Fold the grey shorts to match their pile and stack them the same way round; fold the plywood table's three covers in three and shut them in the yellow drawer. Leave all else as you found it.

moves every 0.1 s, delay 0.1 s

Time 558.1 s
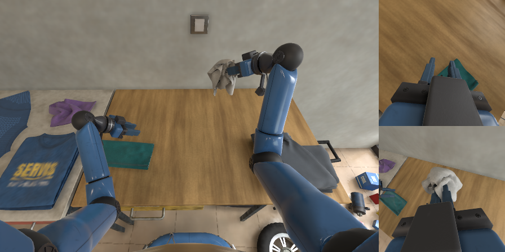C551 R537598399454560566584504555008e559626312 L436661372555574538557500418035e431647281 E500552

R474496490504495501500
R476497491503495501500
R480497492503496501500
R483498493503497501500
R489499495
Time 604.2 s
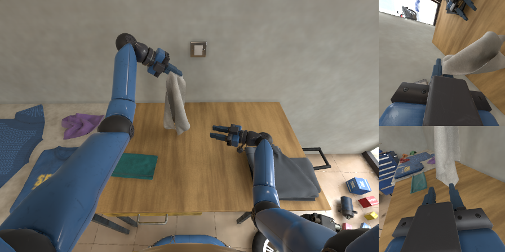C551 R525667375408517534535500594036e560649278 L489610408578562509440579485006e444603328 E500552

hold
hold
hold
hold
hold
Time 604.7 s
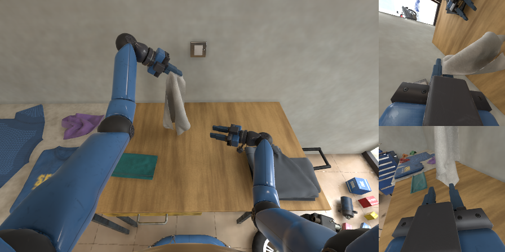C551 R525667375408517534535500594036e560649278 L489610408578562509440579485006e444603328 E500552

hold
hold
hold
hold
hold
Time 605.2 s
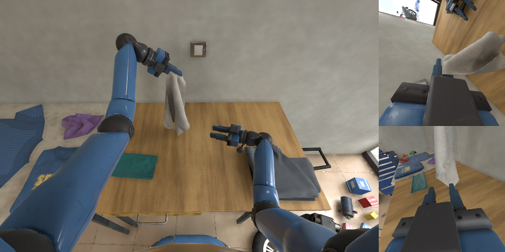C551 R525667375408517534535500594036e560649278 L489610408578562509440579485006e444603328 E500552

hold
hold
hold
hold
hold
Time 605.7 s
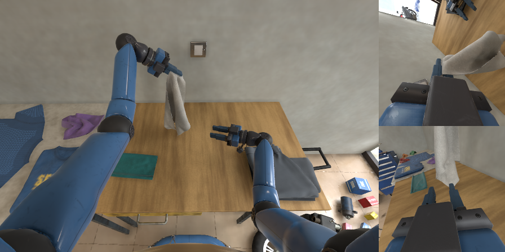C551 R525667375408517534535500594036e560649278 L489610408578562509440579485006e444603328 E500552

hold
hold
hold
hold
hold
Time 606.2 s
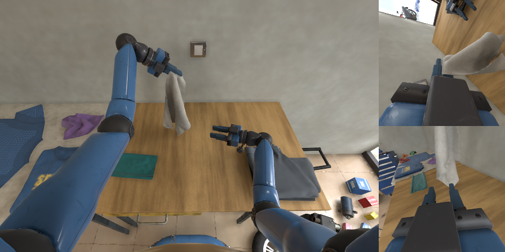C551 R525667375408517534535500594036e560649278 L489610408578562509440579485006e444603328 E500552

hold
hold
hold
hold
hold
hold
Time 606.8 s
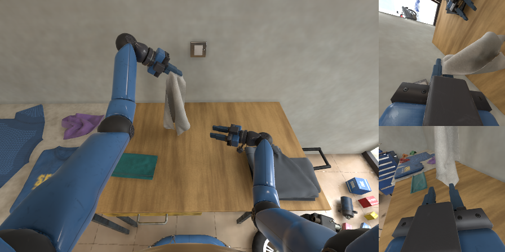C551 R525667375408517534535500594036e560649278 L489610408578562509440579485006e444603328 E500552

hold
hold
hold
hold
hold
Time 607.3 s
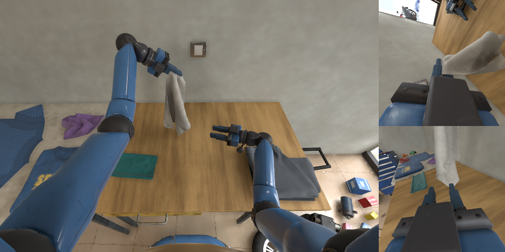C551 R525667375408517534535500594036e560649278 L489610408578562509440579485006e444603328 E500552

hold
hold
hold
hold
hold
hold
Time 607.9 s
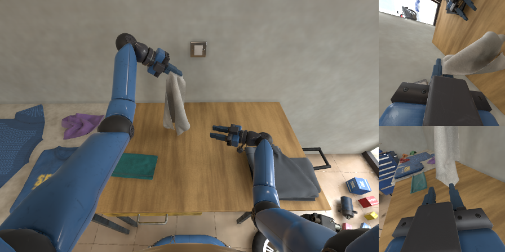C551 R525667375408517534535500594036e560649278 L489610408578562509440579485006e444603328 E500552

hold
hold
hold
hold
hold
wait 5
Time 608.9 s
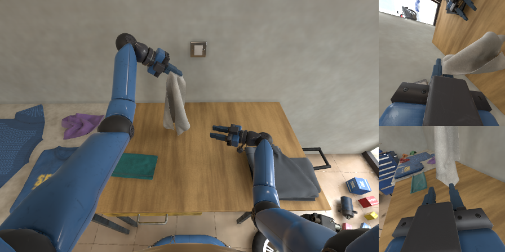C551 R525667375408517534535500594036e560649278 L489610408578562509440579485006e444603328 E500552

hold
hold
hold
hold
hold
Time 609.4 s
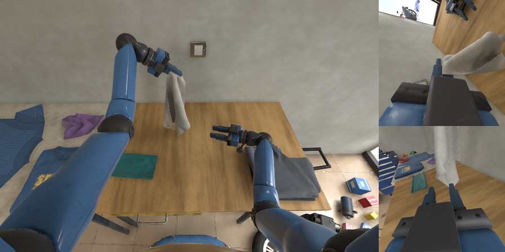C551 R525667375408517534535500594036e560649278 L489610408578562509440579485006e444603328 E500552

hold
R499499500 L500499499
R498498501500499500500 L500499498
R496497503 L500498496
R495497505500498500500 L500497495
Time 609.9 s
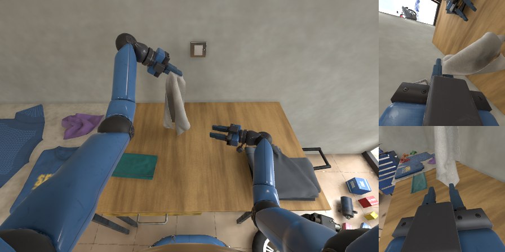C551 R525666376407517534534500594036e560649278 L489610408578562509440579485006e444603328 E500552

R493497507500498500500 L500497494
R492495508500498500500 L500497493
R492494508500498501500 L500496492
R491494509500497501500 L500496491
R490493510501497500500 L500495490
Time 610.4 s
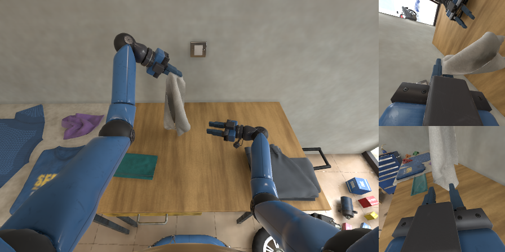C551 R520663381406516529530501596036e560646286 L489608404578562510440579485006e444607326 E500552

R490493510501497500500 L500495490
R490494510500497501500 L500496490
R490493511500497501500 L500496490
R490493510500497500500 L500496491
R490494509500498500500 L500496491
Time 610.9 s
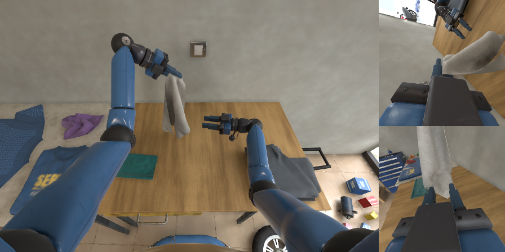C551 R515660386404515524524500597036e560642293 L489606399578562510440579485006e444610324 E500552

R492495509500498501500 L500496492
R493495508500498501500 L500496493
R493495506500498500500 L500496493
R494496505 L500497494
R497497504500499500500 L500498496
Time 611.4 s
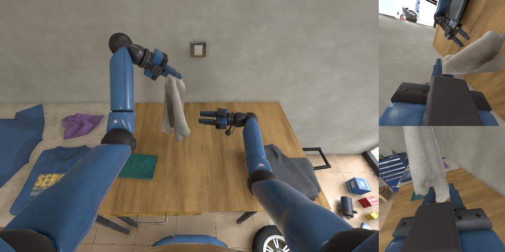C551 R510657391403514520520500598036e559637300 L489604395578562510440579485006e444612323 E500552

R498498502
R499499501 L500499499
hold
hold
hold
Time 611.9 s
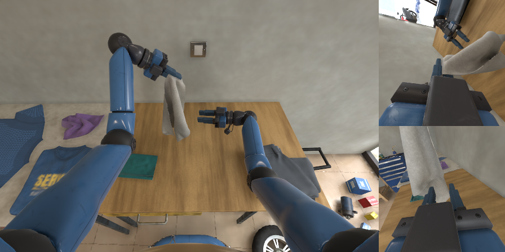C551 R509657392403514519519500598036e558636302 L489604394578562509440579485006e444613322 E500552

hold
hold
hold
hold
hold
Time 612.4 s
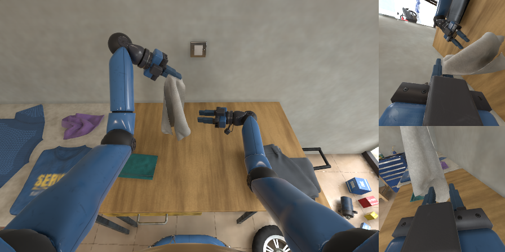C551 R509657392403514519520500598036e558636302 L489604394578562509440579485006e444613323 E500552

hold
hold
hold
hold
hold
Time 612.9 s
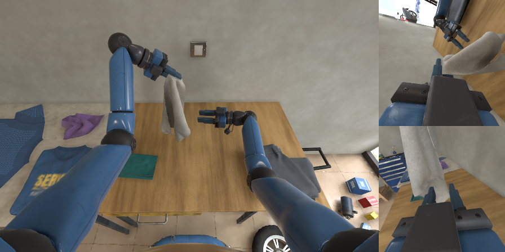C551 R509657392403514519520500598036e558636302 L489604394578562509440579485006e444613323 E500552

hold
hold
hold
hold
hold
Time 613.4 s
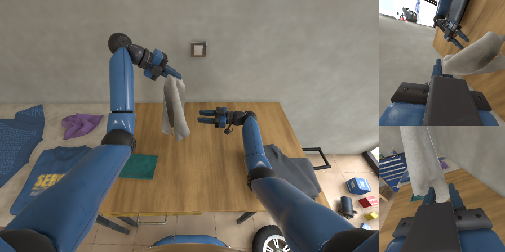C551 R509657392403514519520500598036e558636302 L489604394578562509440579485006e444613323 E500552

hold
hold
hold
hold
hold
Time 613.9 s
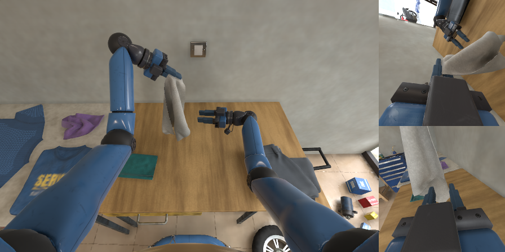C551 R509657392403514519520500598036e558636302 L489604394578562509440579485006e444613323 E500552

hold
hold
hold
hold
hold
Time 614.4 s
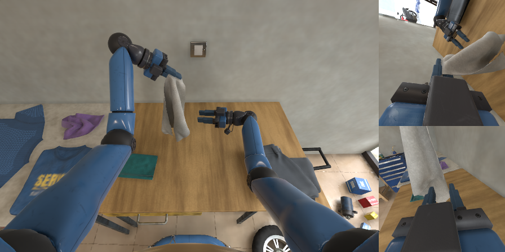C551 R509657392403514519520500598036e558636302 L489604394578562509440579485006e444613323 E500552

hold
hold
hold
hold
hold
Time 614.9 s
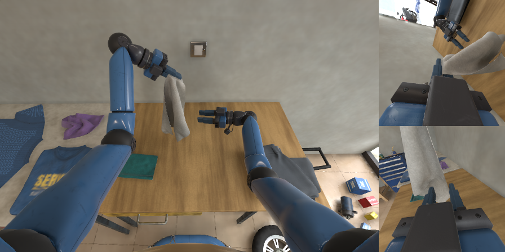C551 R509657392403514519520500598036e558636302 L489604394578562509440579485006e444613323 E500552

hold
hold
hold
hold
hold
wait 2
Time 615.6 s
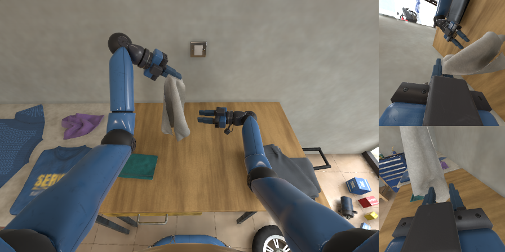C551 R509657392403514519520500598036e558636302 L489604394578562509440579485006e444613323 E500552

hold
hold
hold
hold
hold
hold
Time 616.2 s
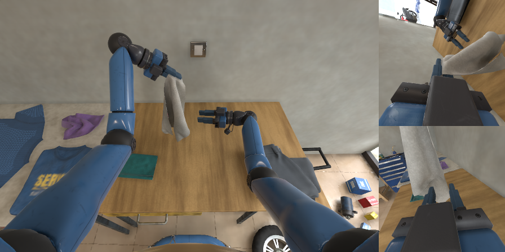C551 R509657392403514519520500598036e558636302 L489604394578562509440579485006e444613323 E500552

hold
hold
hold
hold
hold
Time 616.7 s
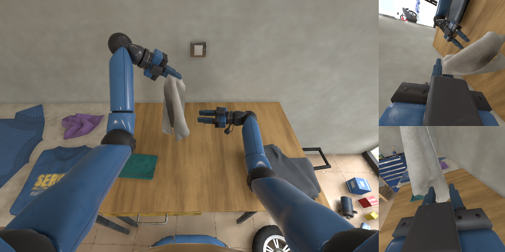C551 R509657392403514519520500598036e558636302 L489604394578562509440579485006e444613323 E500552

hold
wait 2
R497500500
R494500501500500500497
R489501502
R485502502
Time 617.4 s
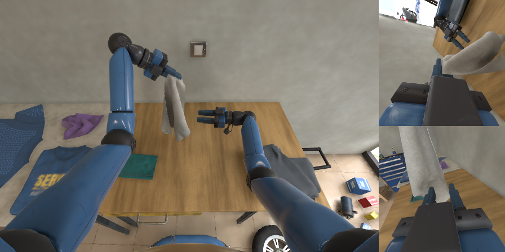C551 R508657392403514519520500598036e557635302 L489604394578562509440579485006e443613323 E500552

R483502503
R481502504
R480503504
R480503504
R482502503
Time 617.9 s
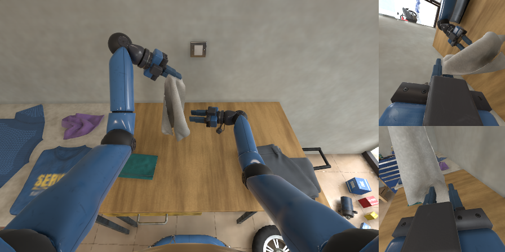C551 R498659394403514519519500598033e554634304 L489604394578562509440579485006e444613323 E500552

R484502502500500500497
R489501502
R493501501
hold
R499500500
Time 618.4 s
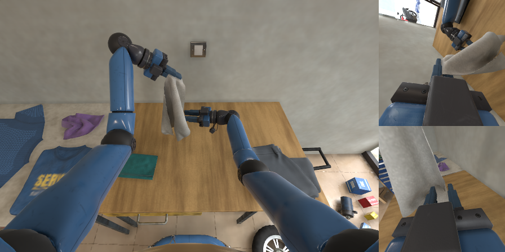C551 R491660395403514519519500598030e550632306 L489604394578562509440579485006e444613322 E500552

R500500500500500500492
hold
hold
R500499500500500500493
hold
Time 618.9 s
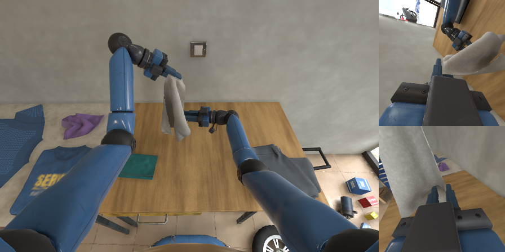C551 R490660395403514519519500598016e550632307 L489604394578562509440579485006e444613322 E500552

R500500499500500500494
R500500499
hold
R500499500500500500492
hold
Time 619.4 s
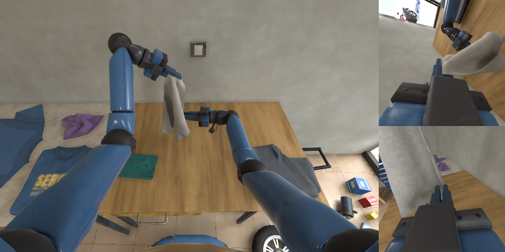C551 R490660395403514519519500598002e550632307 L489604394578562509440579485006e444613323 E500552

hold
hold
hold
hold
hold
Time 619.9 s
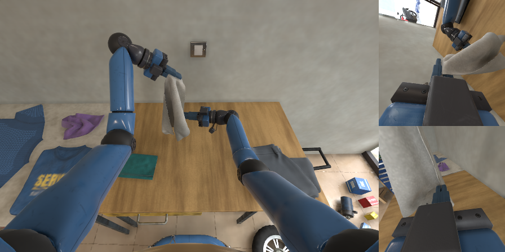C551 R490660395403514519519500598002e550632307 L489604394578562509440579485006e444613323 E500552

hold
hold
hold
hold
hold
